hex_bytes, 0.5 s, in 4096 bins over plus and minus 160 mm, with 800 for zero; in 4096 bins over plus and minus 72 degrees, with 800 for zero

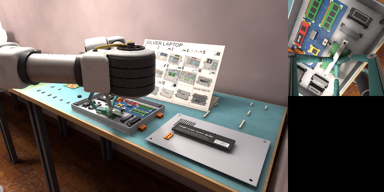R -150 420 782, 8 99 11, -59 13 -80, 7, tips 0 -15 167, 5 5 165, -6 5 165. Base. Camera 418, 0 39 92, 100 1 0

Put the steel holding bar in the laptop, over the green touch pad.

80580A826801807806FFF8008008008128078057F3807805800800800
